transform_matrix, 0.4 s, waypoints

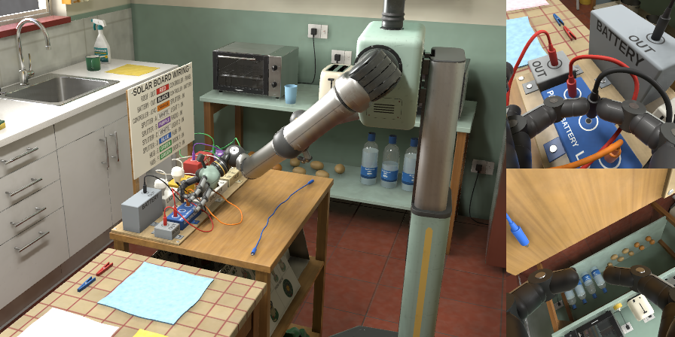R 391 -308 104, 18 -56 -81, 89 -27 38, 20, tips 0 -19 129, 23 103 129, 0 19 130, -23 95 135. L 675 138 95, 55 73 -41, 79 -61 -2, 5, tips 0 14 130, 23 -77 146, 0 -9 132, -23 -77 145. Base. Camera -57 1860 947, 25 -89 -37, -96 -28 1
right matrix: 0.427 0.887 0.177 0.391 0.784 -0.266 -0.561 -0.308 -0.451 0.378 -0.809 0.104; gripper: 0.020; thumb: 0.000 -0.019 0.129; index: 0.023 0.103 0.129; middle: 0.000 0.019 0.130; ring: -0.023 0.095 0.135
left matrix: 0.265 0.792 0.550 0.675 0.311 -0.610 0.728 0.138 0.912 -0.022 -0.409 0.095; gripper: 0.005; thumb: 0.000 0.014 0.130; index: 0.023 -0.077 0.146; middle: 0.000 -0.009 0.132; ring: -0.023 -0.077 0.145
base: 0.000 0.000 0.000

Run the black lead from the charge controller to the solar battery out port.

right matrix: 0.427 0.887 0.177 0.391 0.784 -0.265 -0.562 -0.309 -0.451 0.378 -0.808 0.104; thumb: 0.000 -0.020 0.129; index: 0.023 0.102 0.129; ring: -0.023 0.100 0.131
left matrix: 0.247 0.782 0.573 0.674 0.274 -0.623 0.733 0.137 0.930 -0.024 -0.368 0.083; gripper: 0.000; thumb: 0.000 0.005 0.125; middle: 0.000 0.004 0.123
